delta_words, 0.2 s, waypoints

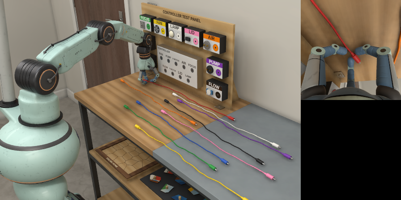R -66 828 1837, 4 100 4, -98 4 18, 22, tips 0 -19 133, 16 10 132, -17 10 133. Base. Camera 828, -3 45 89, 100 7 0

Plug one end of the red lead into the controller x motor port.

R right 0 open 1i500500500m500500500 B500500500
